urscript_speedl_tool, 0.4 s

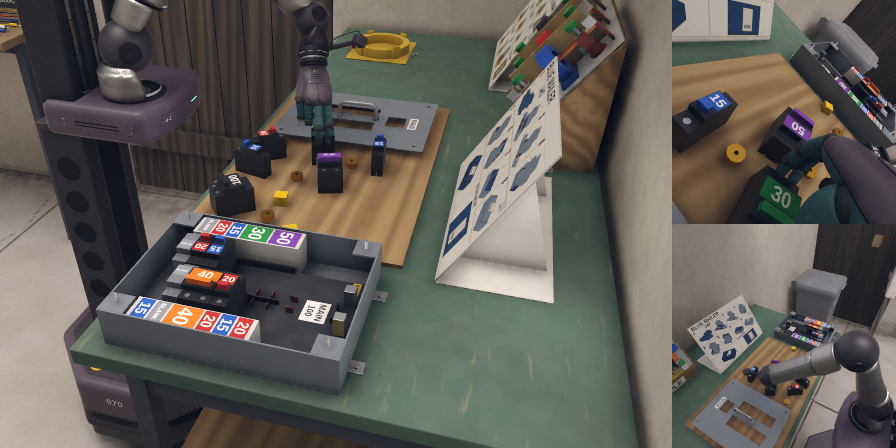R -24 599 1234, 1 100 0, 6 0 -100, 58, tips 15 10 125, 24 83 126, 6 83 125, -10 40 66, -22 39 60. Base. Camera 672, 0 56 83, 100 -1 0

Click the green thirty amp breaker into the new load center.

speedl(in_tool([0.001, -0.001, 0.000, 0.00, 0.00, 0.00]), a=5)
rq_move(100)
set_thumb([0.000, 0.000, 0.000])
set_index([0.000, 0.000, 0.000])
set_middle([0.003, 0.000, -0.001])
set_ring([0.000, 0.000, 0.000])
set_little([0.000, 0.000, 0.000])
set_base([0.000, 0.000, 0.000])
